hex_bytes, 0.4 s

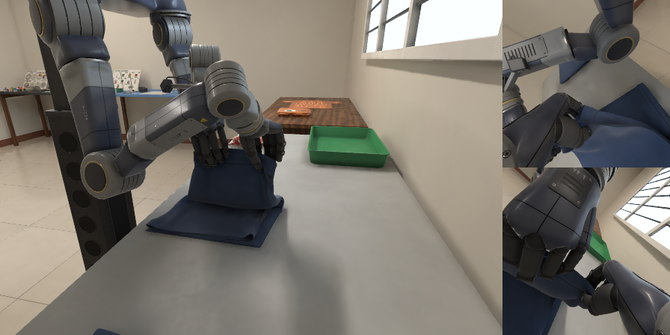R 18 220 616, 16 97 19, 32 -23 92, 1, tips 17 43 122, 22 59 126, 5 58 125, -12 53 122, -28 55 109. L -97 218 649, 19 98 11, 12 -13 98, 1, tips 15 -43 122, 21 -59 125, 4 -59 125, -12 -55 122, -28 -56 110. Base. Camera 386, 0 35 94, 100 1 0

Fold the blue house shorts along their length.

7F75869437957EB803FFF8008008008008008008008008008008008008008008008945B19607B181981CFFF8008008008008008008088137FD800800800800800800800800800
